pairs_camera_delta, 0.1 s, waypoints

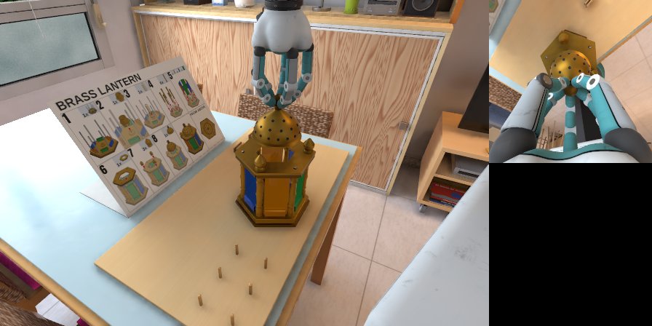R 65 -125 526, 2 81 58, 79 34 -51, 17, tips 0 -16 146, 15 -5 147, 10 14 147, -10 14 146, -16 -5 146. Camera 488, -1 -82 -58

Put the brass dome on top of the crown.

position x=-1 y=+6 z=+5 rotation rx=-0.3 ry=-0.7 rz=+0.1 grip=-15 thumb thumb_x=+0 thumb_y=+15 thumb_z=-8 index index_x=-22 index_y=+7 index_z=-14 middle middle_x=-12 middle_y=-19 middle_z=-13 ring ring_x=+14 ring_y=-17 ring_z=-13 little little_x=+18 little_y=+6 little_z=-11
